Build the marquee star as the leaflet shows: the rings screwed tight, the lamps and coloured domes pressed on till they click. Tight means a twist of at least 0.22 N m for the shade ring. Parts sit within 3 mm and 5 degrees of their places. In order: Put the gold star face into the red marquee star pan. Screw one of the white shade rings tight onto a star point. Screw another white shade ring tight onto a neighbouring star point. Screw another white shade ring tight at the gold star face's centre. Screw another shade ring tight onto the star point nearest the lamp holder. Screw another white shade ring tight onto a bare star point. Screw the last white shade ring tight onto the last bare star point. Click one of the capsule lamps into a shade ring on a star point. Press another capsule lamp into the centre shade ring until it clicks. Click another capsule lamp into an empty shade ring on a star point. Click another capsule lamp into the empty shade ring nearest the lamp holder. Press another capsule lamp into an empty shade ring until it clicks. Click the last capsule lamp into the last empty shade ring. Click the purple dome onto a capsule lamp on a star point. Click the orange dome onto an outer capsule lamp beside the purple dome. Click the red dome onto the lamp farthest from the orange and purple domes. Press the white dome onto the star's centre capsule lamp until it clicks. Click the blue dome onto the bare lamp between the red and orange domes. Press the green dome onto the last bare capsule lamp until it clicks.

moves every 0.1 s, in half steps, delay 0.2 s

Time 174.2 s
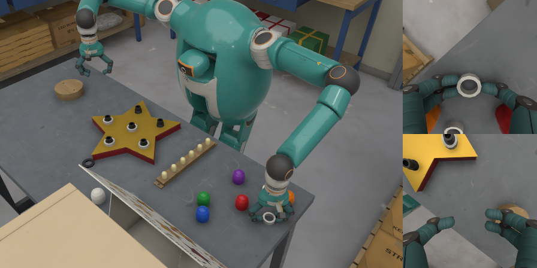C542 R398702569500600500401500490048t500467629i512532631m488532631e396647643 L553738417500600500401500490035t500526630i512475631m488475631e599642463

Lt500496497i500504498m500504498
L500496500t500493497i500505498
L500474502t500494498i500504499
L497446506498498502500i500504498
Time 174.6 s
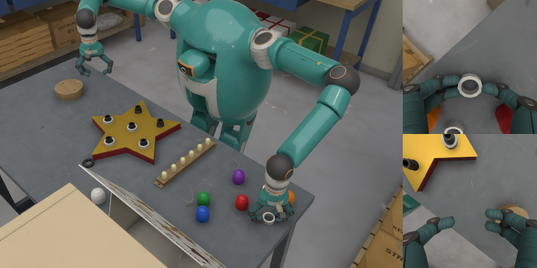C542 R398702569500600500401500490048t500467629i512532631m488532631e396647643 L553738418500600500401500490033t500527629i512476630m488477631e599642463

L486422518498490502500t500495498m500504498
L469412538500482500500t500493498i500507498m500506498
L448434562502470498500t500492497
L431466578502460498500t500491497i500508498m500507498
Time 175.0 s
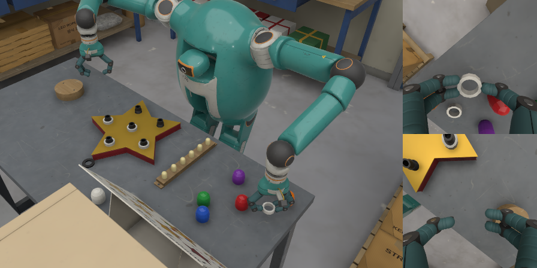C542 R398702569500600500401500490048t500467629i512532631m488532631e396647643 L551726420499600499401499485032t500526629i512476630m488477630e602638466

L422488587500456500500t500490496m500508497
L422496589500456500500
L422500591500454500500i500509497e463500477
L422500591500454500500e453498474
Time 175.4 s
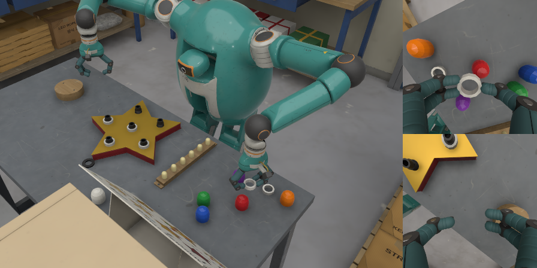C542 R398702569500600500401500490048t500467629i512532631m488532631e396647643 L536718437500600499409499457032t500526629i512476631m488477631e602635466

L422500589500454500500
L422500589502454500500
L422502591502452500500
L422500589500452500500
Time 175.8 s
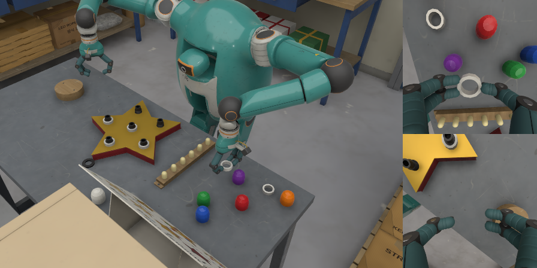C542 R398702569500600500401500490048t500467629i512532631m488532631e397647643 L519718457500600499429499430032t500526629i512477631m488477631e593636461

L422500589500454500500e401506473
L422498591500454502500e392504480
L422498589500454502500e387506487
L422498589500454500500e383508497
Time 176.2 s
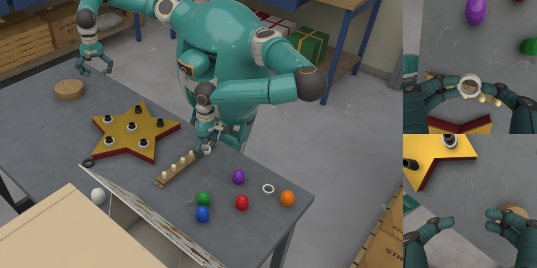C542 R398702569500600500401500490048t500467629i512532631m488532631e396647643 L503718476500600499456499410032t500526629i512477631m488477631e574638454

L422500589500454500500e378510506
L422500591500454502500e379508518
L422502591500454502500e380510527
L422498589500454502500e384508537
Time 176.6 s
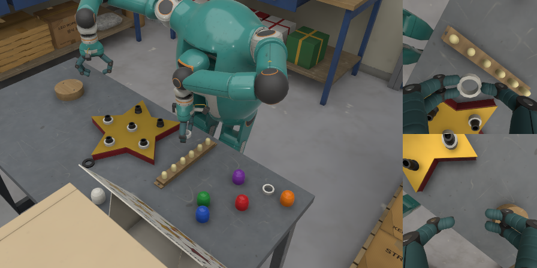C542 R398702569500600500401500490048t500467629i512532631m488532631e396647643 L486718496500600499488499401032t500526629i512477631m488477631e548639453

L424504589502454500500e389510546
L427506583502456502500
L445514563500468502500
L467522540500480502500
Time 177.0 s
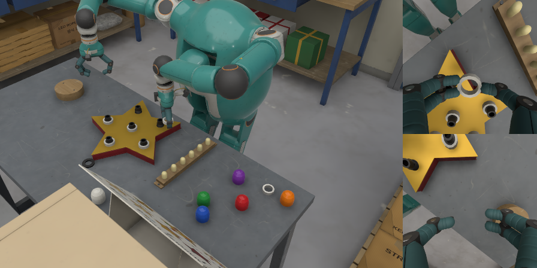C542 R398702569500600500401500490048t500467629i512532631m488532631e396647643 L469719515500600499522499402032t500526629i512477631m488477631e522641461

L486516516
L496506503
hold
hold
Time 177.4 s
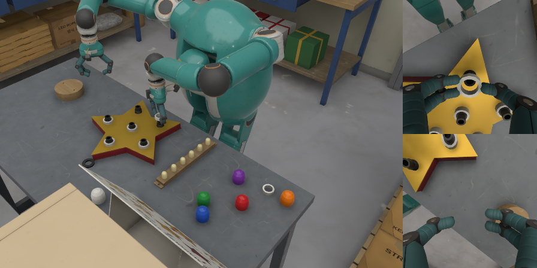C542 R398702569500600500401500490048t500467629i512532631m488532631e396647643 L463722523500600499535499406032t500526629i512477631m488477631e510644468

L500500500500498500500
hold
L500500500500500500500
hold
hold
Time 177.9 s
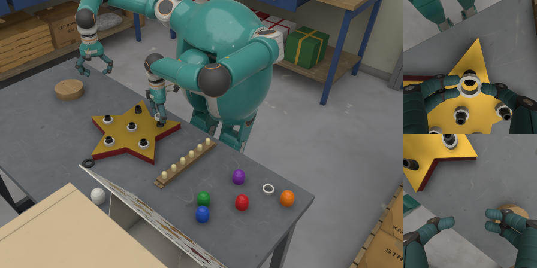C542 R398702569500600500401500490048t500467629i512532631m488532631e396647643 L463722523500600499535500406032t500526629i512477631m488477631e511644468

L500514498
L500530498502500498500
L502536500
L502530500500508500500t500491497i500509496
L500518500500546502500
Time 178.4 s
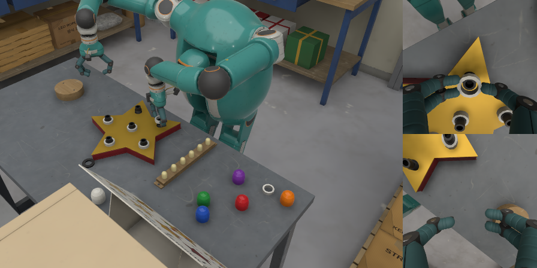C542 R398702569500600500401500490048t500467629i512532631m488532631e396647643 L463726523500600500535500406032t500526629i512477631m488477631e510647468

L500506500500588500500
L500502498500608500500
L500502498500612498500e496492501
L502502498500612498500
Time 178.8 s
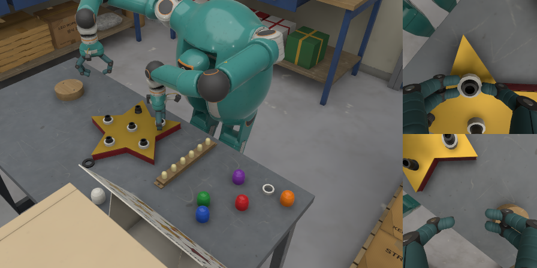C542 R398702569500600500401500490048t500467629i512532631m488532631e396647643 L463729523500600500493500400032t500526629i512477630m488477630e510649468

L502502498500614500500
L502502498500614500500
L502502498500612500500
L502502498500612498500e500494502
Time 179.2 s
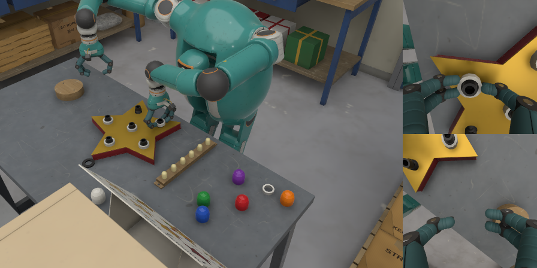C542 R398702569500600500401500490048t500467629i512532631m488532631e396647643 L463729523500600500421500438032t500526629i512477630m488477630e510648468

L502502498502612498500
L502502498502612498500
L502502498502612500500
L502502498500612500500e498494502
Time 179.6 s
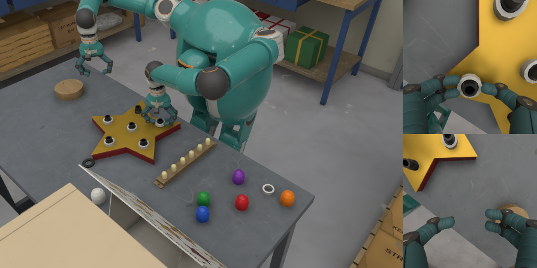C542 R398702569500600500401500490048t500467629i512532631m488532631e396647643 L463729523500600500401500516032t500526629i512477630m488477630e510648469

L502502498500612500500
L500502498500612500500
L500502498500614498500
L500502498500612498500
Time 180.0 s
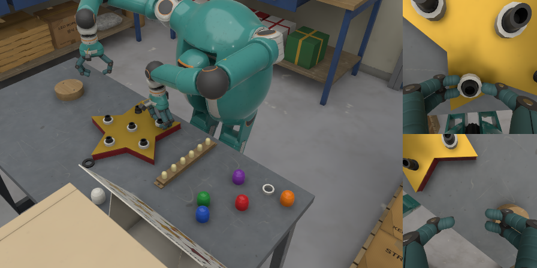C542 R398702569500600500401500490048t500467629i512532631m488532631e396647643 L463729523500600500445500584032t500526629i512477630m488477630e509647469

L500502498502612498500e500494500
L500502498502612500500
L500502498502612500500
L500502498500612500500
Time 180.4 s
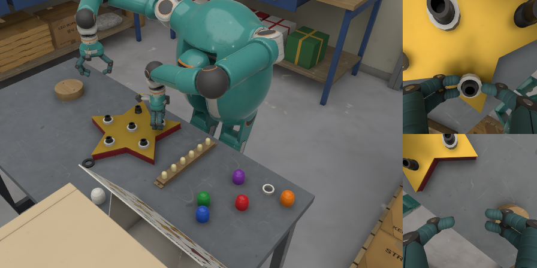C542 R398702569500600500401500490048t500467629i512532631m488532631e396647643 L463729523500600500525500597032t500526629i512477630m488477630e509647469

L500502498500612500500
L500502498500614498500
L500502498502612498500e500494502
L500502498502612498500
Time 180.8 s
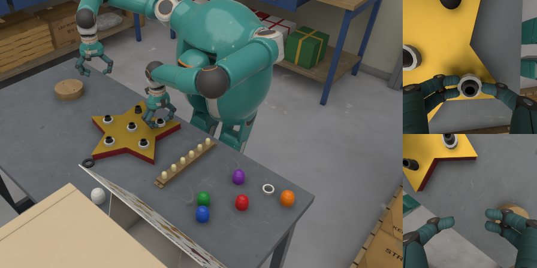C542 R398702569500600500401500490048t500467629i512532631m488532631e396647643 L463729523500600500588501547032t500526629i512477630m488477630e509647469

L500502498500612500500t500493497i500506498m500506498
L500502498500612500500t500498499i500502499m500502499
L500502498502604498500t500501500i500499500m500499500
L500500498500566498500t500502500i500498500m500498500
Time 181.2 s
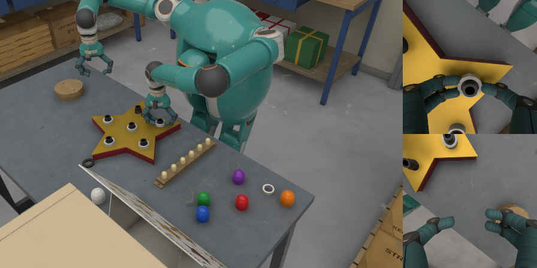C542 R398702569500600500401500490048t500467629i512532631m488532631e396647643 L463729523499600500594500467032t500526629i512477630m488477630e509646469

L500500500500526500500t500504500i500497500m500497500
Lt500505500i500496500m500496500
Li500495500m500494500
L500500500t500502500
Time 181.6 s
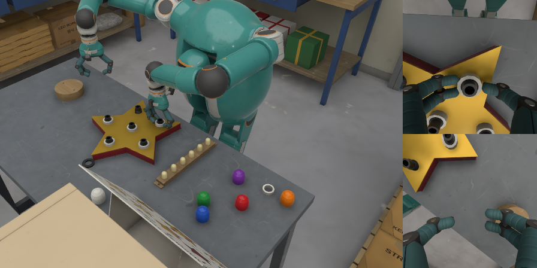C542 R398702569500600500401500490048t500467629i512532631m488532631e396647643 L463729523500600500573500432037t500529629i512474630m488475630e509646469

L500500500500492500500
L500500500500452500500
L500500500500412500500e498496502
L500500500498392500500
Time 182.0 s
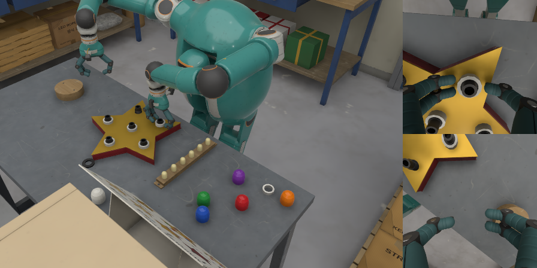C542 R398702569500600500401500490048t500467629i512532631m488532631e396647643 L463729523500600500578500437045t500532629i512470630m488470630e509646469

L500498500498388500500
L498498500500386500500
L500500498500388502500
L500500498498388502500
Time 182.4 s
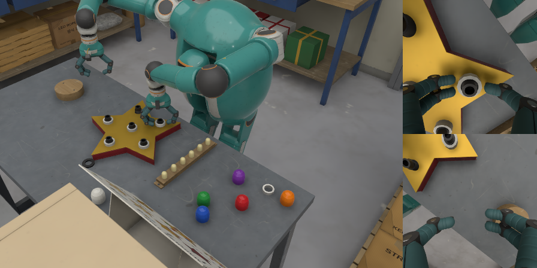C542 R398702569500600500401500490048t500467629i512532631m488532631e396647643 L463729523500600500599500511045t500532629i512469630m488470630e509646469

L500500500498388500500e498498502
L500500502500386500500
L500500500500386500500
L500500500498388500500
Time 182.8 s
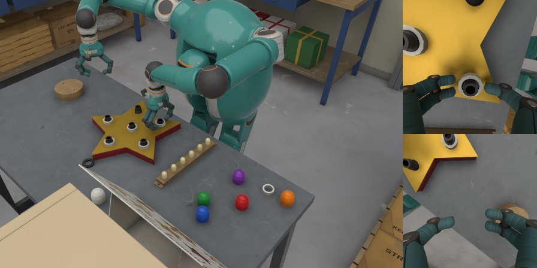C542 R398702569500600500401500490048t500467629i512532631m488532631e396647643 L463729523500600500559500581045t500532629i512469630m488469630e509646469

L500500500498388500500
L500500500498388502500e500496500
L502498498498388502500
L502498500500388500500
